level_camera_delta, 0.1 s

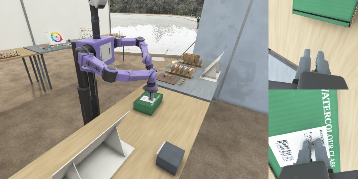R 156 647 1023, 7 100 -3, 87 -8 -49, 13. L 201 584 1232, 37 90 -22, -78 43 45, 14. Base. Camera 1514, 1 48 88, 100 -3 0

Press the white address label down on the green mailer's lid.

R500506500500500500501 L505500502502499501500 B500500500
